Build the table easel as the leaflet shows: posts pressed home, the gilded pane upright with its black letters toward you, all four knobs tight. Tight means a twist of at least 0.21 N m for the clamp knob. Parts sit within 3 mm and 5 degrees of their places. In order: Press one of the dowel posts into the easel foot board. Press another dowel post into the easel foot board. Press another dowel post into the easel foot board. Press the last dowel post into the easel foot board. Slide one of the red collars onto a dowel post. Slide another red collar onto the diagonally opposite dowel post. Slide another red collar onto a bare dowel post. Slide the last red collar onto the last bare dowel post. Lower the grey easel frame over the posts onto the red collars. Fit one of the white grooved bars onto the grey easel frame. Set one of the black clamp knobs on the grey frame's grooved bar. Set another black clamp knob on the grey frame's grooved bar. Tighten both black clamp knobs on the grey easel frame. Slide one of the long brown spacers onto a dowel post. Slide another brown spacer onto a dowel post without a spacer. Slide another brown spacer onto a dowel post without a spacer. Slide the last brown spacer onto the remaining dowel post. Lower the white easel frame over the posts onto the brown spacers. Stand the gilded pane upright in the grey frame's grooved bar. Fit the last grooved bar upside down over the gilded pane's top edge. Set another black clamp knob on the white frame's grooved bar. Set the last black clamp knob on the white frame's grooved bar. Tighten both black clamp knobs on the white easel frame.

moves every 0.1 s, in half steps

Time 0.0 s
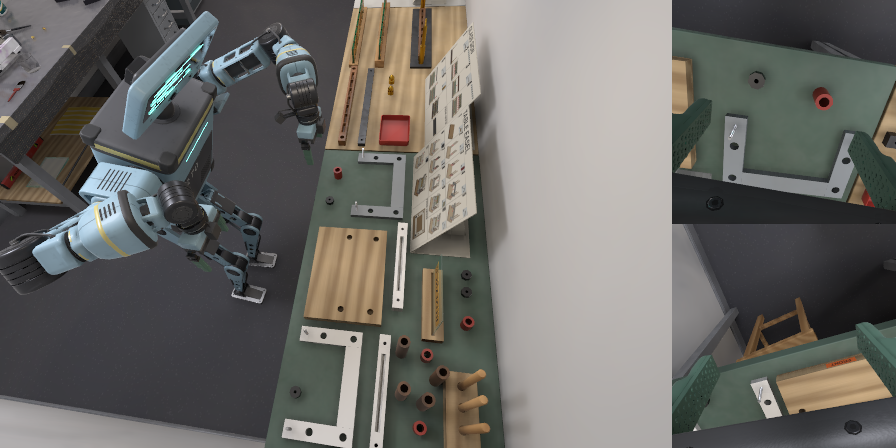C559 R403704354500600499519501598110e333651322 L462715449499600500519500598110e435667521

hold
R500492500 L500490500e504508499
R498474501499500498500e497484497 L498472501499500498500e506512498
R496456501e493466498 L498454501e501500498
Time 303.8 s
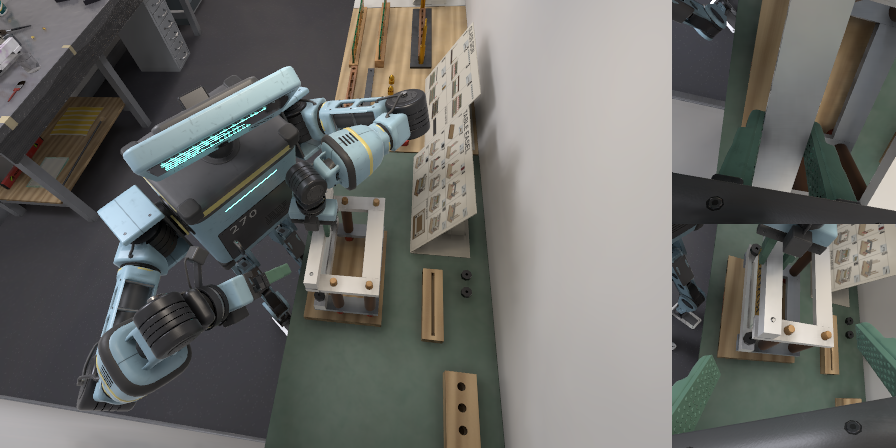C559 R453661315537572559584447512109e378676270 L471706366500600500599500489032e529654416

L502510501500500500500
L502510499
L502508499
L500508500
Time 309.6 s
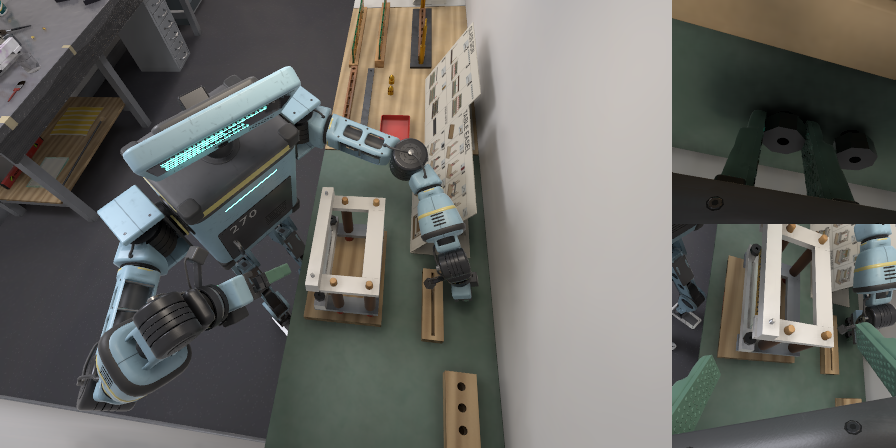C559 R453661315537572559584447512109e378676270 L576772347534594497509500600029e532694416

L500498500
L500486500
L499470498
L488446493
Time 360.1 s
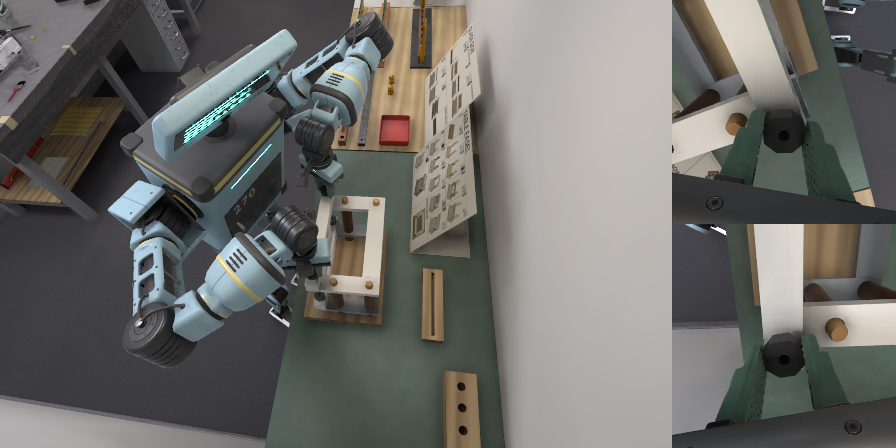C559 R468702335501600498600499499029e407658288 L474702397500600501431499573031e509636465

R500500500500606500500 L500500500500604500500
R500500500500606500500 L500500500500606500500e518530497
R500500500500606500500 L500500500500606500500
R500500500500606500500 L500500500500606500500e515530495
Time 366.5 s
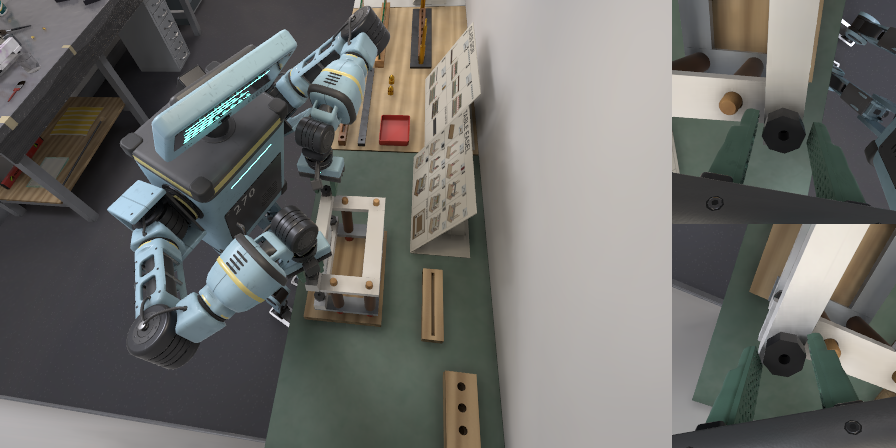C559 R468702335500600498581501559031e408661288 L475702397500600501401499517035e505630466

L500500500
R500500500500498500500 L500500500500498500500
hold
hold
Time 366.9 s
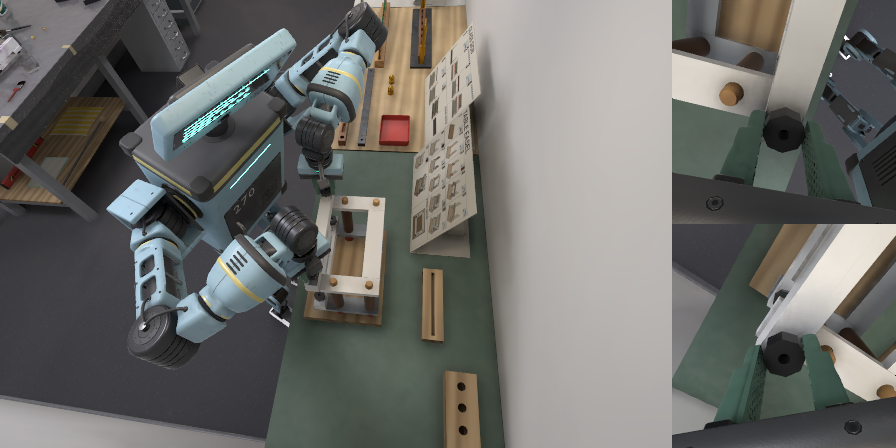C559 R468702335500600498575501566031e408661288 L474702397500600501400500508031e504629466

R500500500500544500500 L500500500500544500500
R500500500500590500500 L500500500500590500500
R500500500500606500500e495482504 L500500500500606500500e520534496
R500500500500606500500 L500500500500606500500
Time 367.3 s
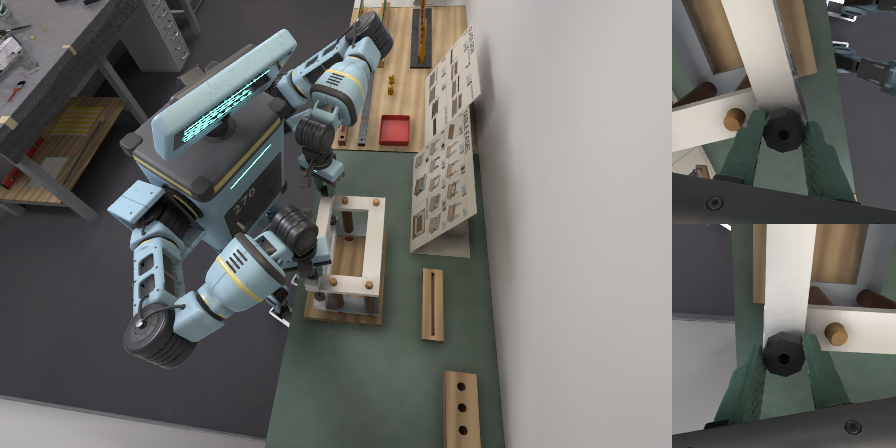C559 R468702335500600498600500509031e408659288 L475702397500600501424499565031e508635465

R500500500500606500500 L500500500500606500500
R500500500500600500500 L500500500500600500500e519530494
R502500499500576500500 L500500500500576500500
R500500500500550500500 L500500500500550500500
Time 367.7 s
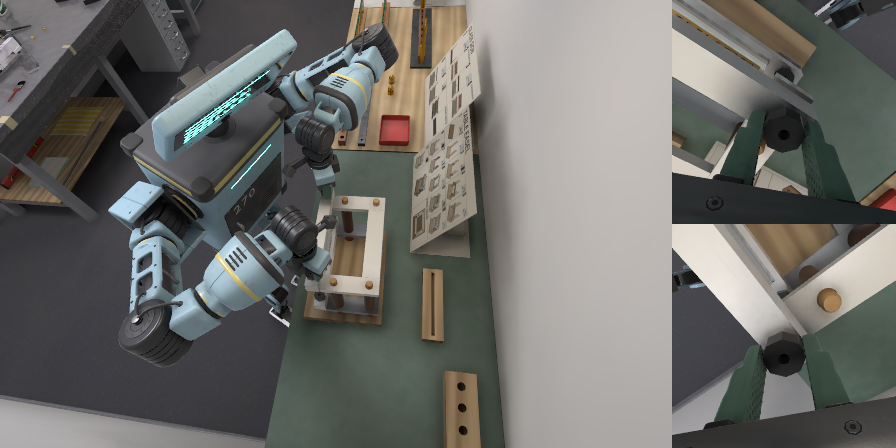C559 R468702335500600498587499451031e407657288 L475702397500600501475499597031e512641464

R500500500500480500500 L500500500500480500500
R500500500
hold
hold
hold
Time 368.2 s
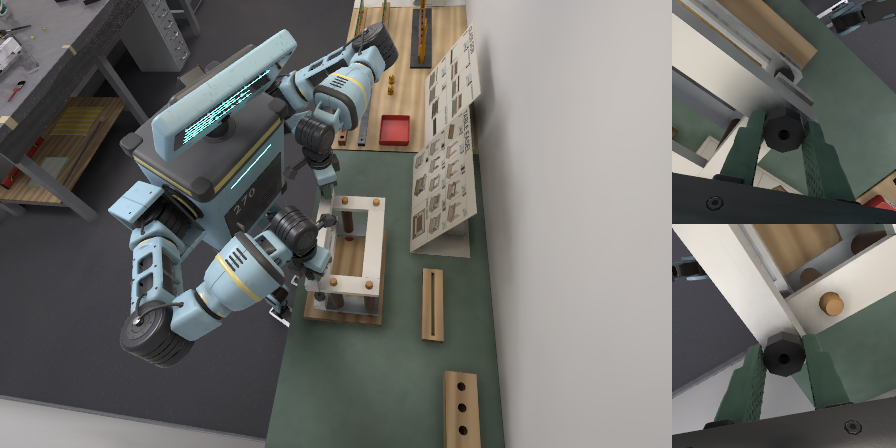C559 R468702335500600498591499459031e407657288 L474702397500600501467499594031e511641464

R500500500500520500500
R500500500500538500500
R500500500500530500500
hold
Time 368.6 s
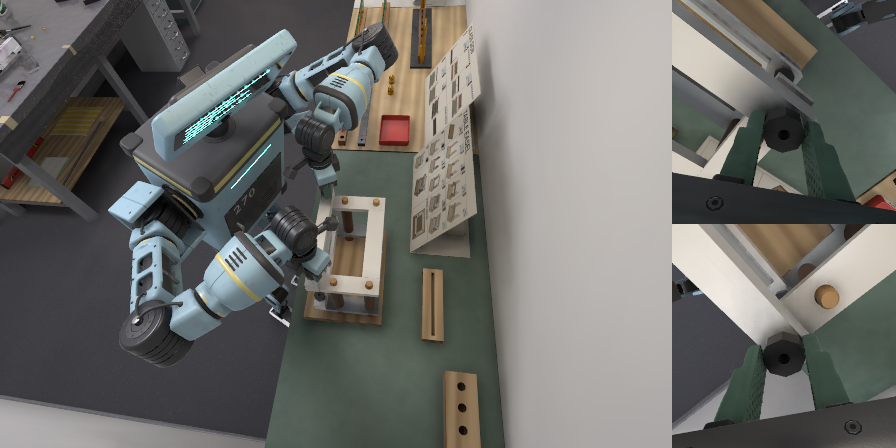C559 R468702335500600498583498445031e407657288 L475702397500600501467499594031e511641464

hold
L500500500500546500500e503508497
L500500500500590500500
L500500500500606500500
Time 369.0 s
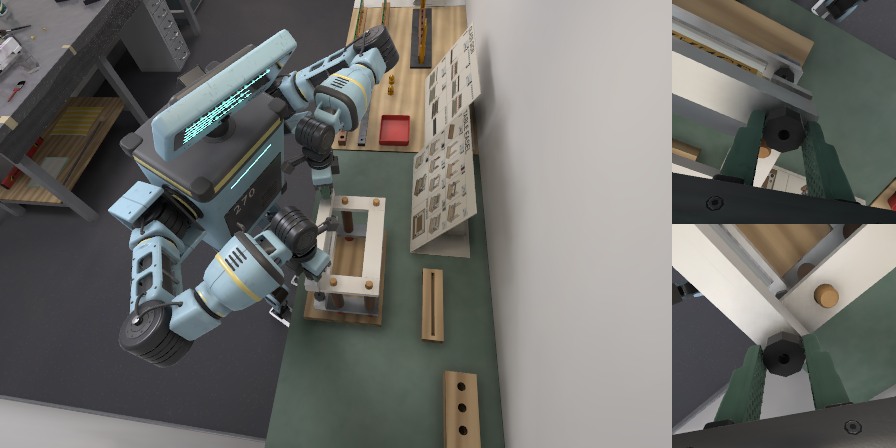C559 R468702335500600498582498443031e407657288 L475702397500600501499499600031e513644464

L500500500500604500500e512528492
R500500500500500500500 L500500500500472500500
hold
hold
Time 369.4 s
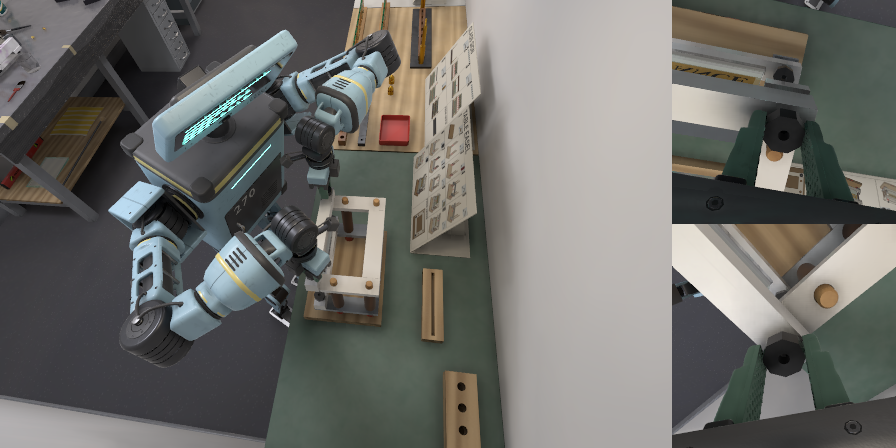C559 R468702335500600498582498443031e407657288 L475702397500600501515499599029e513645464

hold
hold
L500500500500522500500
L500500500500540500500
